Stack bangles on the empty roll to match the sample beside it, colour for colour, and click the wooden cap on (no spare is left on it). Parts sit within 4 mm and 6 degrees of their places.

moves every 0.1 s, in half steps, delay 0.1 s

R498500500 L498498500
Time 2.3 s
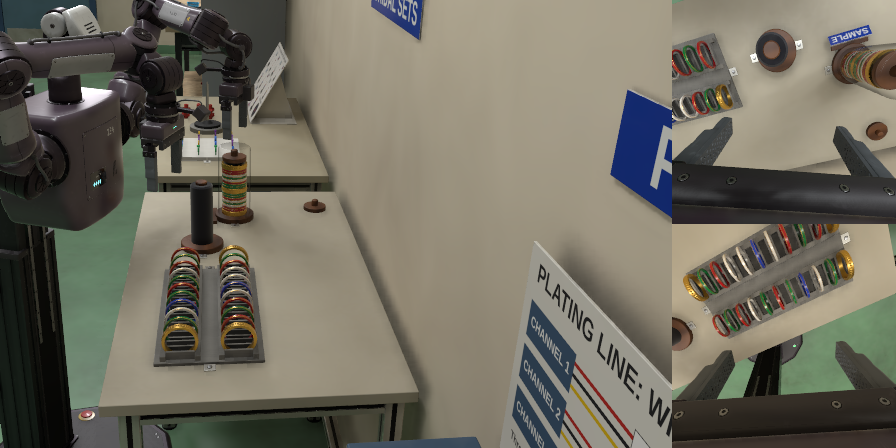C522 R419639625500600500481500402110e359572577 L442639720500600500519500598110e381572767

R498496500 L498496500
R498488500e502490502 L498490500e504490498
R496478500e502478500 L496480500e504478500
R496470500e502470498 L496468500e504468500
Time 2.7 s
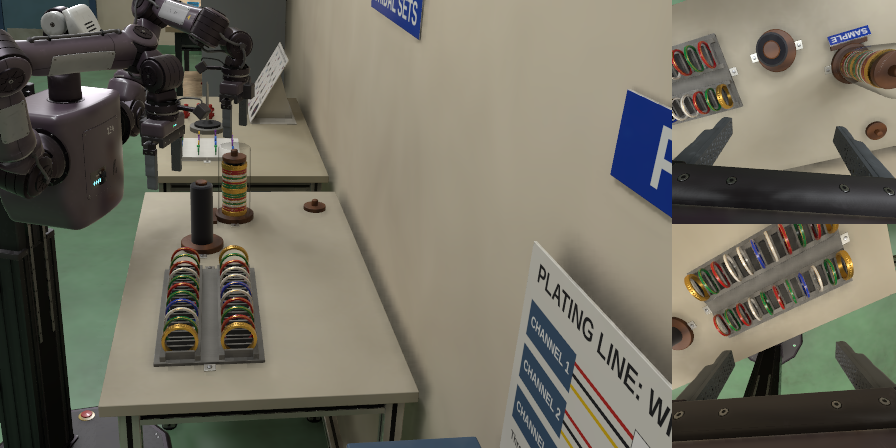C522 R419637625500600500481500402110e359572577 L442637720500600500519500598110e381571767

R496462500e502462500 L496460498e502462498
R498454498e502458504 L498454498e502456494
R498448498e500454506 L498448500e500454492
R498452500e500456506 L498450500e500456494
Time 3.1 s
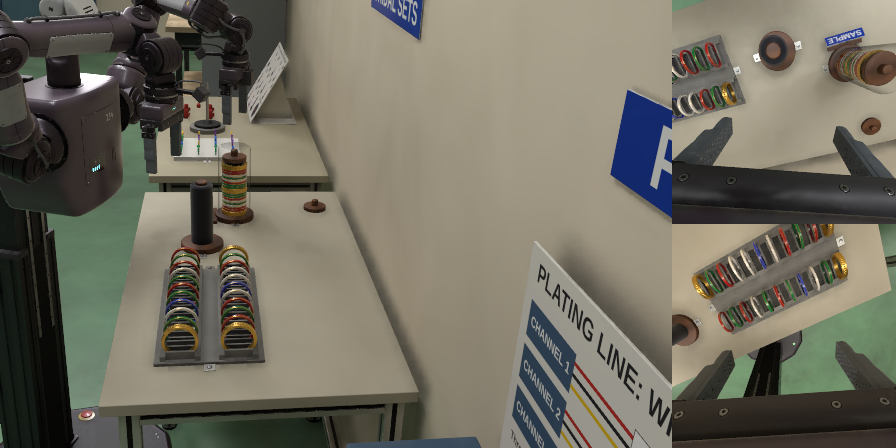C522 R419628625500600500481500402110e359564577 L442628720500600500519500598110e381563767

R498456500e502458502 L498456500e502458496
R498458500e502460500 L498460500e504460498
R498458500e502460502 L498458500e502460498
R496462500e502460500 L496460500e502460498
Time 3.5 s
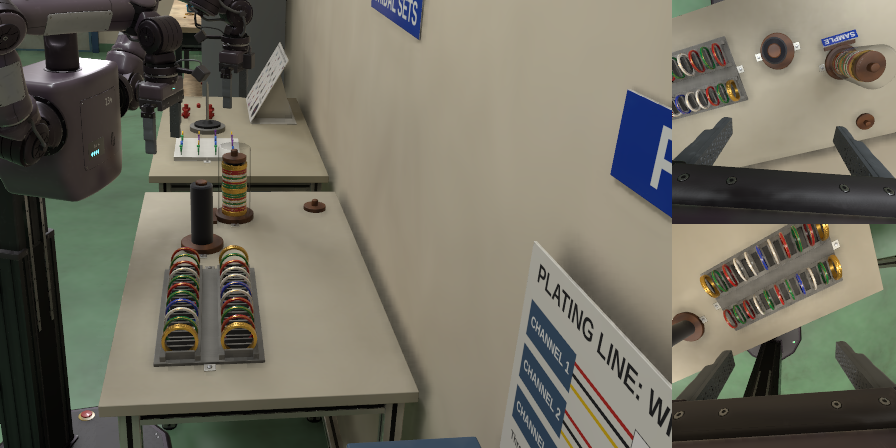C522 R419618625500600500481500402110e358554578 L442618720500600500519500598110e381553766

R496460500e502460500 L496460500e502460498
R498460500e504460500 L496460500e504460500
R498460500e504460502 L498458500e504460498
R496460500e502460500 L498460500e504460498
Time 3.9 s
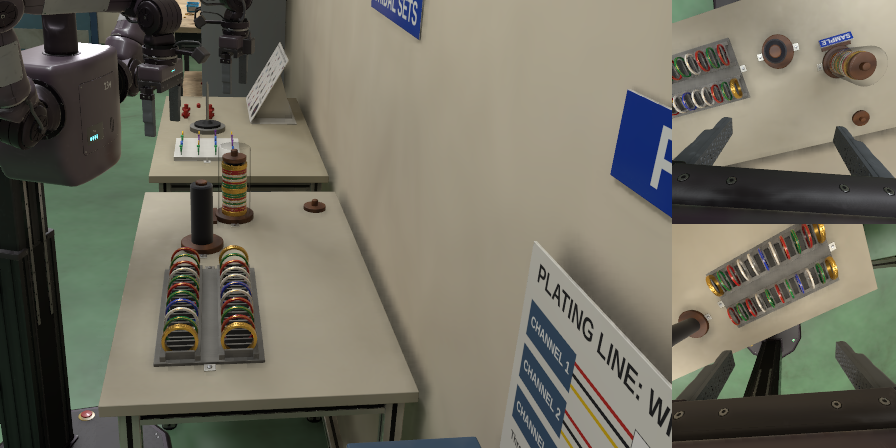C522 R419609625500600500481500402110e358545578 L442609720500600500519500598110e380544766

R496458500e502460500 L498460500e504460498
R498460500e504460500 L496462500e504460500
R498462500e504460500 L496460498e504460498
R496462500e502460500 L498458500e504460498
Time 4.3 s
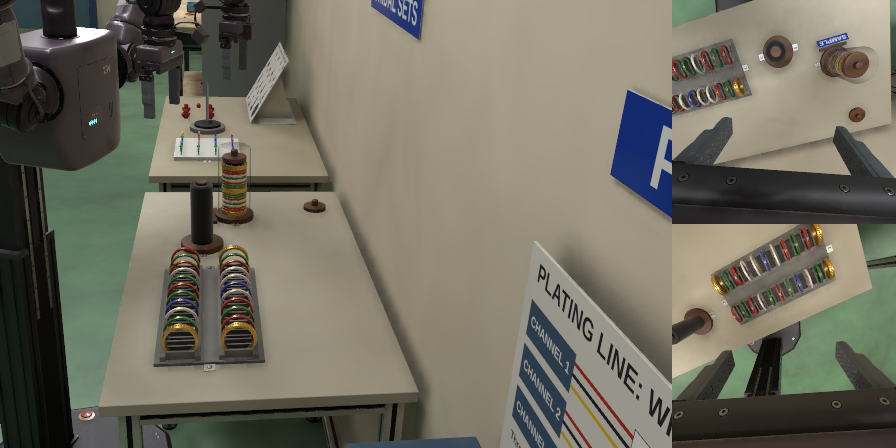C522 R419601625500600500481500402110e358536578 L442601720500600500519500598110e381536766

R496458500e502458502 L498456500e502458496
R498458500e504460500 L496460500e504458498
R498458500e504458500 L496460500e504458498
R498458498e502458502 L498458500e504458498
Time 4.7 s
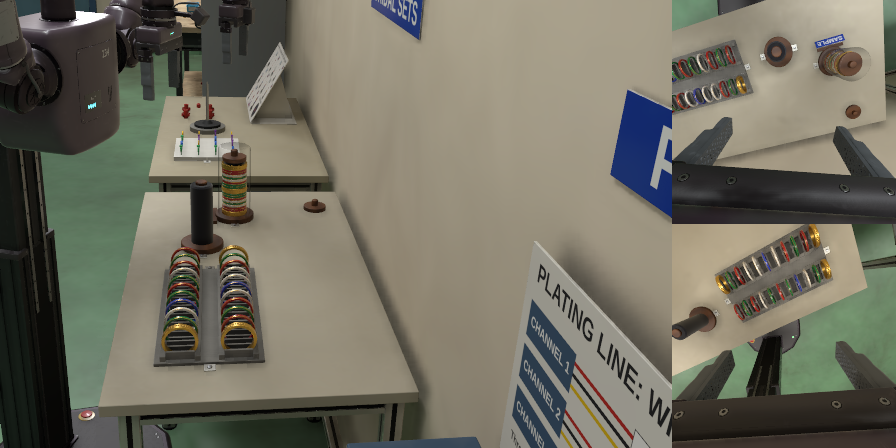C522 R419592625500600500481500402110e359527577 L442592720500600500519500598110e381526766

R496458498e502458502 L498458500e504458498
R496462500e504460498 L496462498e504460500
R496470500e508464494 L496470498e508462504
R498480500e506474496 L498480500e508474502
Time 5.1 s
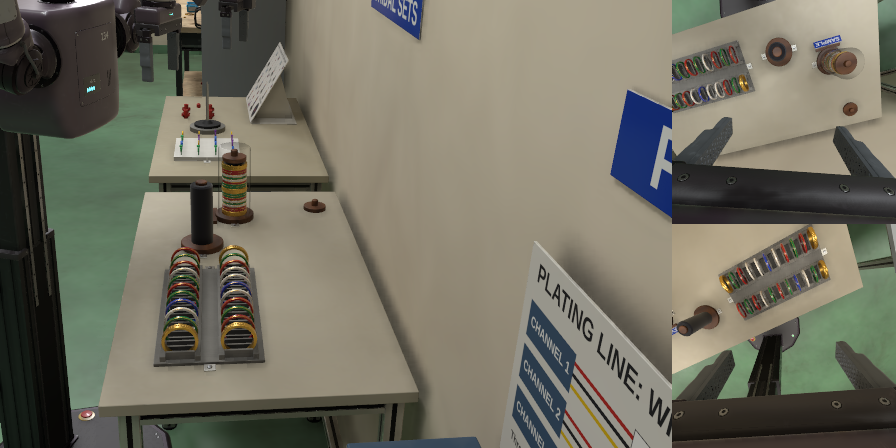C522 R419583625500600500481500402110e358518577 L442583720500600500519500598110e381517767

L498490500
hold
hold
R496496500
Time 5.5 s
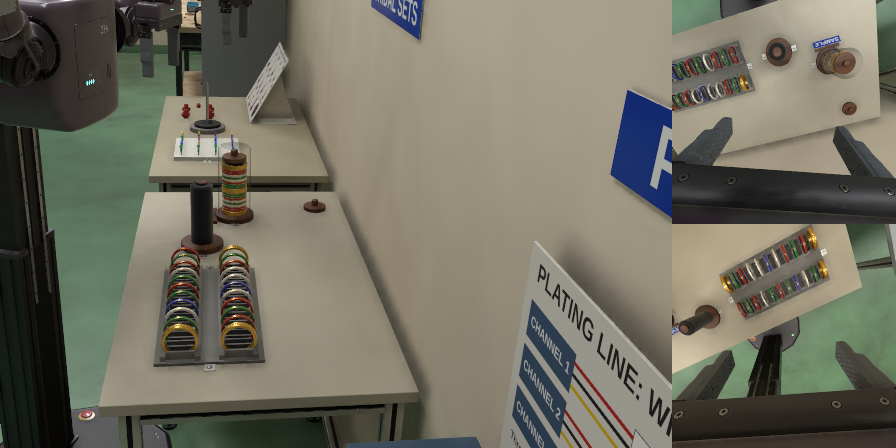C522 R419582625500600500481500402110e359515577 L442582720500600500519500598110e381514767

hold
hold
B500498500
B501492501
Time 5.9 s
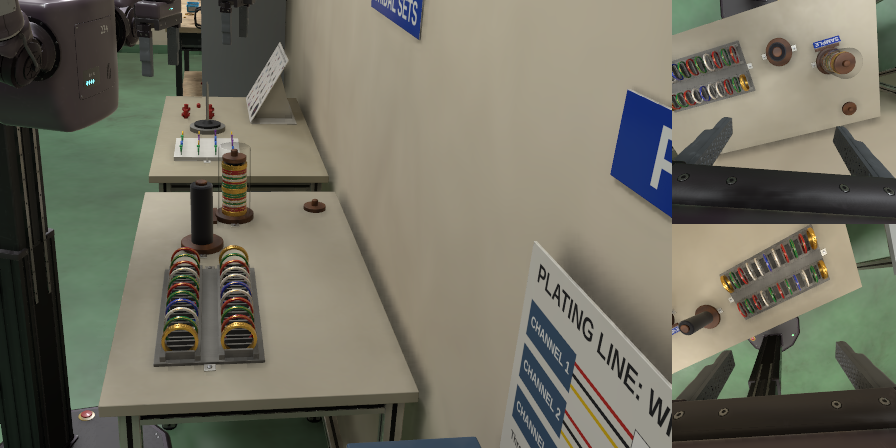C522 R419581625500600500481500402110e359515577 L442581720500600500519500598110e381514767

B501485503
B502478504
B502471505
B503464506
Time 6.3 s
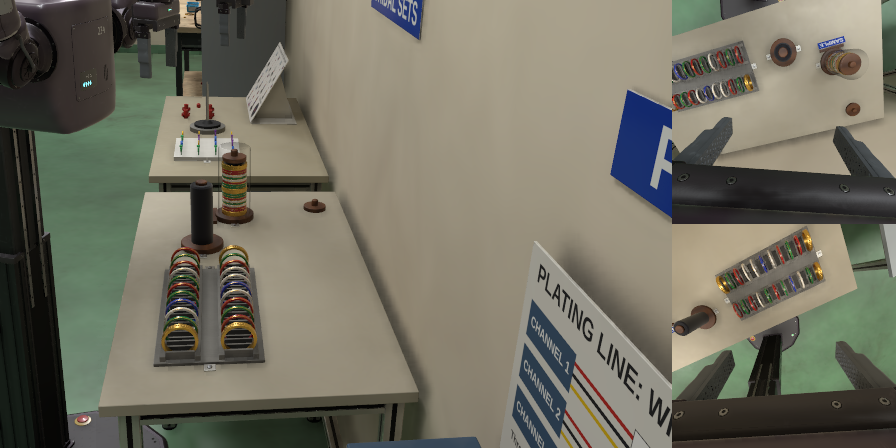C522 R419581619500600500482500402110e359515571 L441582714500600500518500598110e380514761

B503458507
B504454508
B505450509
B505446510
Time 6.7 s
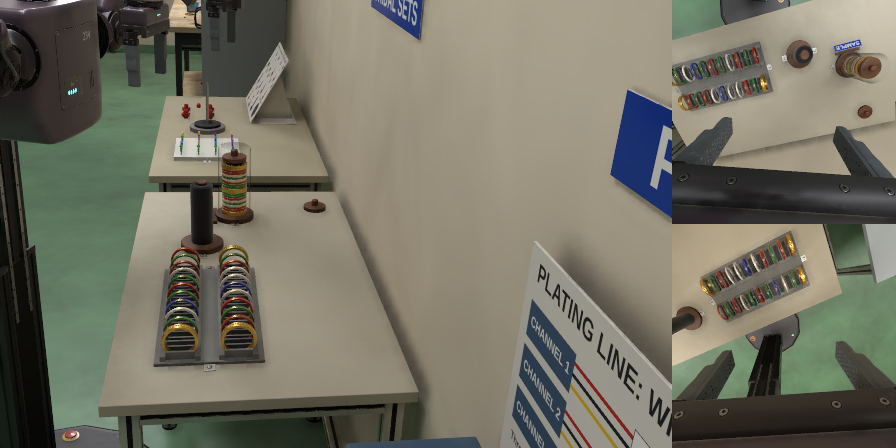C522 R418581601500600500484500401110e359515553 L438581697500600500516500599110e376514744

B505442510
B505440511
B505438511
B505438511
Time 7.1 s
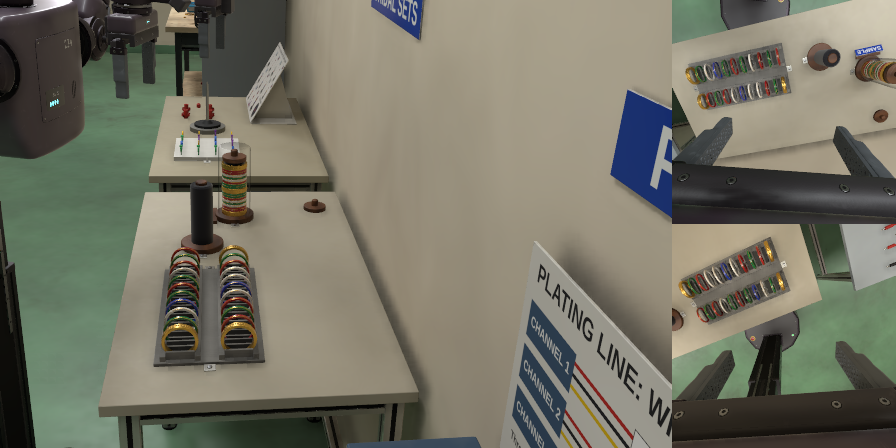C522 R418581578500600500488500401110e361515529 L435582674500600500512500599110e372514720

B505438511
B505440510
B505442510
B505444510
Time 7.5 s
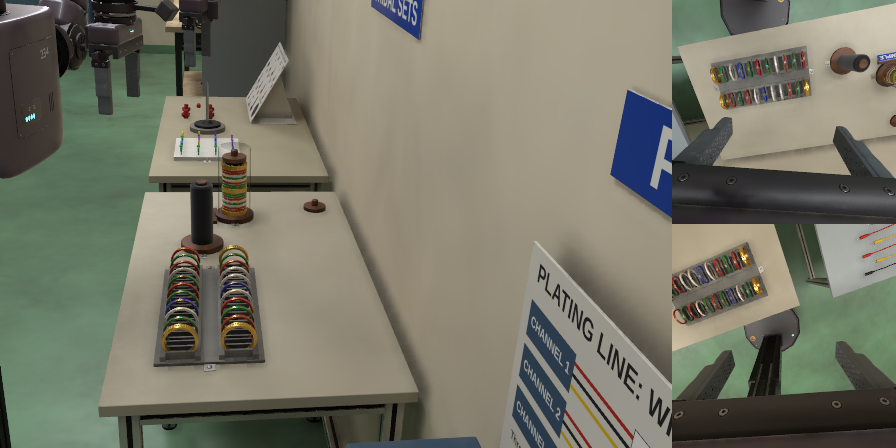C522 R418581552500600500491500400110e363515502 L432581649500600500509500600110e367514694

B505447510
B504452509
B503457507
B503462506
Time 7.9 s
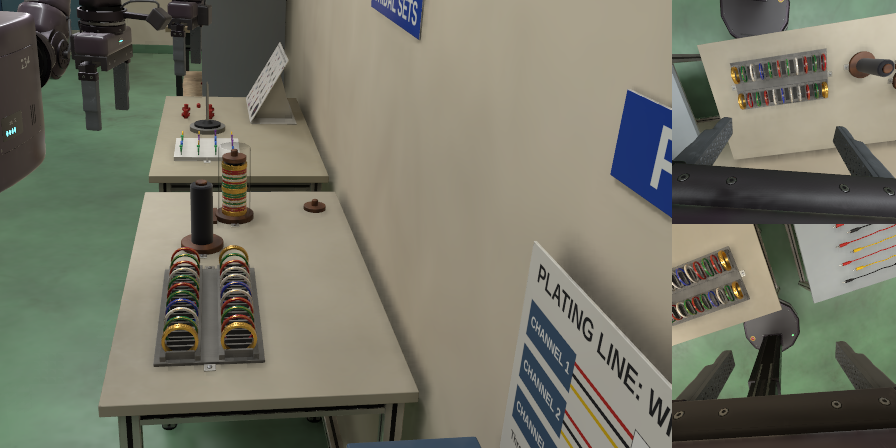C522 R419581532500600500494500400110e366515480 L431581629500600500506500600110e364514672

B503468506
B502475505
B502482503
B501489502
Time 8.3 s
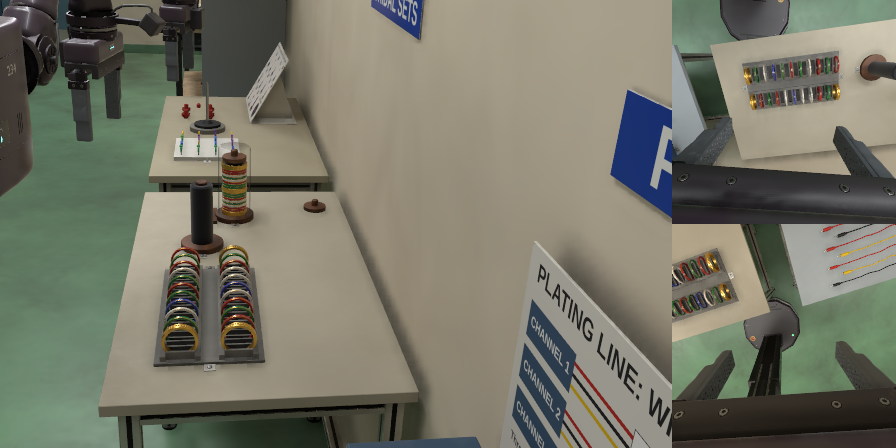C522 R420581520500600500495500400110e368515466 L430581617500600500505500600110e363514657

B500495501
hold
hold
hold
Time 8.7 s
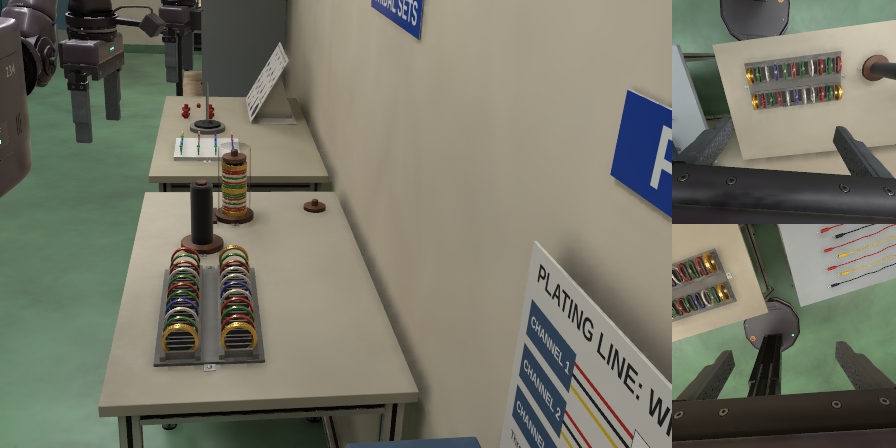C522 R420581519500600500495500400110e368515463 L430581616500600500504500600110e363514655

hold
hold
E502500
E519499
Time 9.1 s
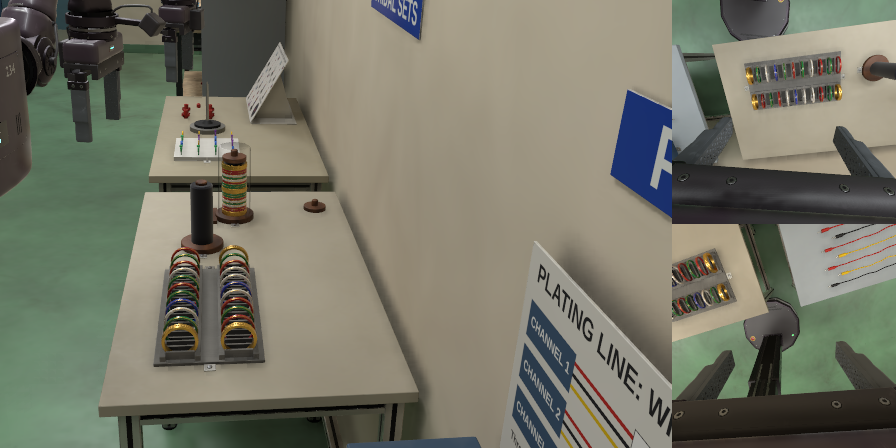C522 R420581519500600500495500400110e368515463 L430581617500600500504500600110e363514655

E548497
E579495
E598493
E597493
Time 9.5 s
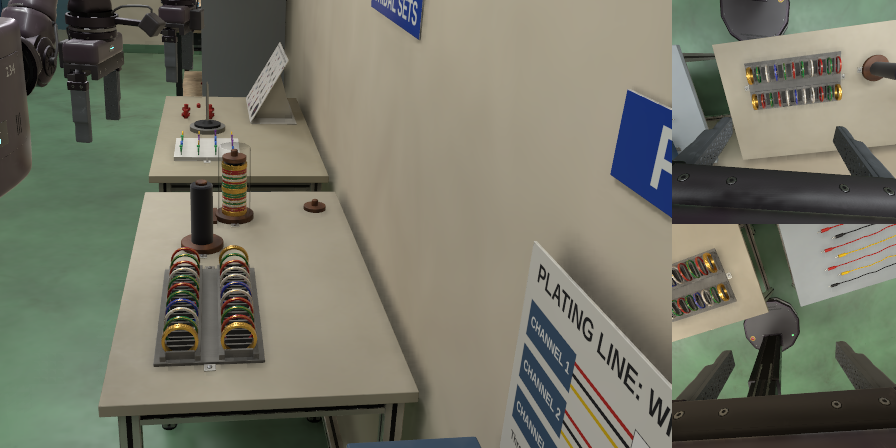C522 R420581519500600500495500400110e368515463 L430581617500600500504500600110e363514654

E575495
hold
hold
hold
